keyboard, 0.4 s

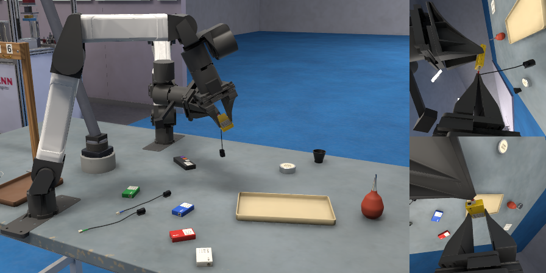R 45 286 1086, 43 90 -2, 88 -42 23, 29. L 23 279 1135, 90 2 -44, 18 89 42, 2. Camera 479, 0 29 96, 100 0 0

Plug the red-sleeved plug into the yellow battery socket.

R> a3 f1 s2 j1 x10 L> a3 f1 s2 i1 e1 l1 x2
